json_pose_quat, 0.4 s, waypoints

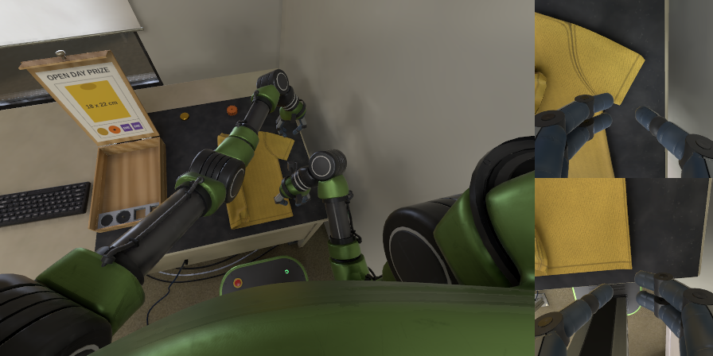R 332 -147 129, 0 0 -100, 0 -100 0, 22, tips 0 -20 145, 12 19 147, -12 19 147. L 609 -215 130, 0 0 -100, -20 -98 0, 22, tips 0 20 145, 12 -19 147, -12 -19 147. Base. Head -12 64. Camera 94 -15 839, 43 -9 -90, -21 -98 0
{"right": {"position": [0.332, -0.147, 0.129], "rotation": [0.001, -1.000, -0.001, -0.001], "gripper": 0.022, "thumb": [0.000, -0.020, 0.145], "index": [0.012, 0.019, 0.147], "middle": [-0.012, 0.019, 0.147]}, "left": {"position": [0.609, -0.215, 0.130], "rotation": [0.001, -0.995, 0.102, 0.002], "gripper": 0.022, "thumb": [0.000, 0.020, 0.145], "index": [0.012, -0.019, 0.147], "middle": [-0.012, -0.019, 0.147]}, "base": [0.000, 0.000, 0.000], "head": [-0.213, 1.115]}

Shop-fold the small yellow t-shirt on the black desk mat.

{"right": {"position": [0.330, -0.144, 0.035], "index": [0.012, 0.019, 0.146], "middle": [-0.012, 0.019, 0.146]}, "left": {"position": [0.612, -0.213, 0.036], "rotation": [0.000, -0.994, 0.111, -0.003], "gripper": 0.023}}
